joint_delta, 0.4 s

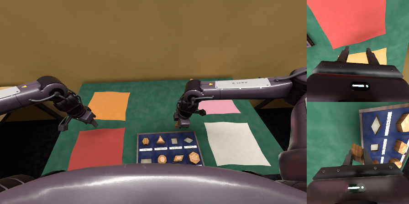R joints 92 40 -116 114 -66 -8 69, 393 -150 908, 0 0 -100, -100 -5 0, 29. L joints 107 75 -125 116 -71 -4 111, 380 350 942, 0 0 -100, 30 95 0, 53. Torso joints 805. Base. Head 0 54. Camera 128 2 1506, 58 0 -82, 0 -100 0

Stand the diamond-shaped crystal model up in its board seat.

R488605493588491450637494 L500499500500500500500500 B500500500 E499500
